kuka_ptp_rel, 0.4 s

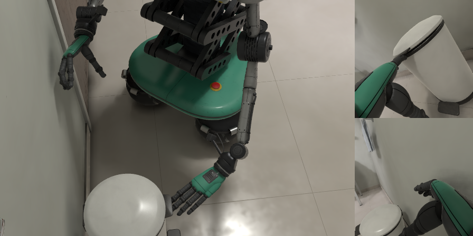R joints 3 21 -13 128 18 -25 45, 529 -73 601, 40 71 -59, 91 -24 33, 96, tips 15 -12 123, 21 106 124, 4 106 125, -13 107 122, -28 104 102. L joints 24 12 15 58 94 -35 -101, 556 329 294, 36 -12 -92, -87 30 -38, 96, tips 15 12 123, 26 -142 99, 4 -152 103, -17 -136 107, -33 -115 94. Torso joints 35. Camera 1075 624 1559, -49 -33 -81, -55 83 0

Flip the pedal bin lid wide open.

R: PTP_REL {A1 -0.03, A2 0.03, A3 -0.06, A4 -0.27, A5 0.04, A6 0.20, A7 -0.02}
L: PTP_REL {A1 -6.17, A2 3.94, A3 -3.96, A4 14.87, A5 -8.06, A6 2.58, A7 17.86}
L: SET_index({index_x 0.0, index_y -2.0, index_z -2.5})
SET_torso({t1 0.9})
